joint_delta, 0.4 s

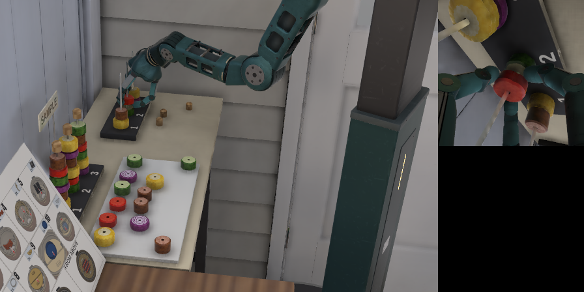R joints 1 15 81 -18 -41 -131, 617 2 65, 40 20 -89, -79 58 -22, 35, tips 0 -24 153, 22 13 151, -23 14 152. Torso joints 727. Base. Camera -451 1400 894, 42 -77 -48, -86 -51 6

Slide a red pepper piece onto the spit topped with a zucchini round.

R500499504500498498499i500500500m500501500 B500500500
